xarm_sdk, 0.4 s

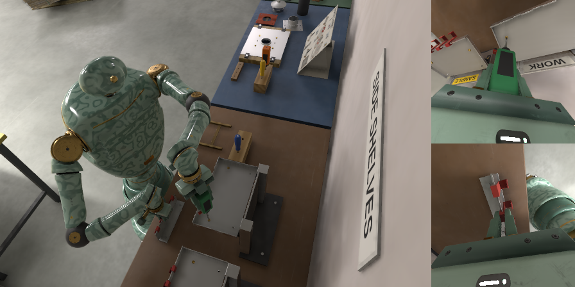R 379 -150 74, 1 0 -100, -94 -34 -1, 9. L 588 -70 368, 32 -5 -95, 21 98 1, 42. Base. Camera 953 -345 1273, -43 43 -80, 77 63 -7
right.set_servo_cartesian([379.0, -150.4, 74.2, -179.6, -0.3, -70.2])
right.set_gripper_position(71)
left.set_servo_cartesian([588.0, -70.4, 367.5, 179.3, 18.7, 167.8])
left.set_gripper_position(322)
base.move(0.0, 0.0, 0.0)

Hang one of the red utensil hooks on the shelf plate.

right.set_servo_cartesian([377.4, -144.9, 121.6, -179.5, -0.3, -70.2])
right.set_gripper_position(2)
left.set_servo_cartesian([588.2, -70.0, 383.6, 179.3, 18.6, 171.9])
left.set_gripper_position(245)
base.move(0.1, 0.0, 0.0)
